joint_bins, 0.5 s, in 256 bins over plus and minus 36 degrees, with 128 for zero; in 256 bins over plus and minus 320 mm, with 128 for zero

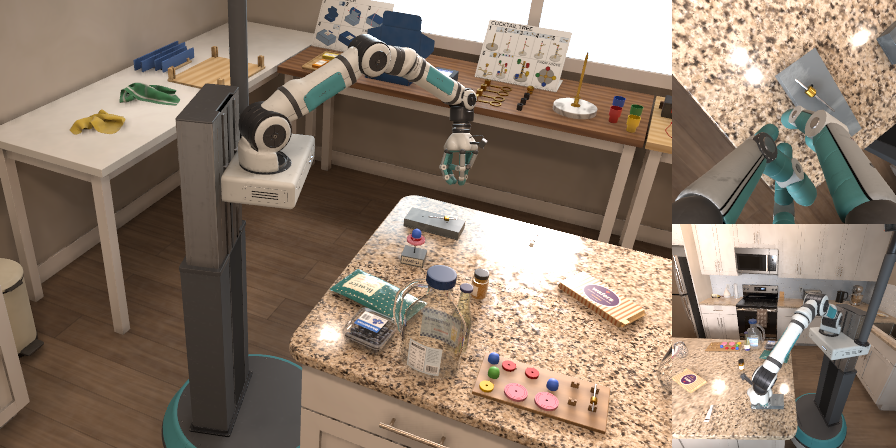R joints -38 57 66 -23 70 -119, 619 316 141, 9 -41 -91, -97 18 -17, 39, tips 0 27 99, 12 -6 148, 18 25 147, -14 20 147, -12 -6 149. Torso joints 845. Base. Camera 481 -1745 1204, -10 85 -52, 99 15 4

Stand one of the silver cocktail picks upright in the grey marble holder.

169 122 139 211 147 10 64 128 128 128 128 128 128 128 128 128 128 128 128 128 128 128 128 128 128 128
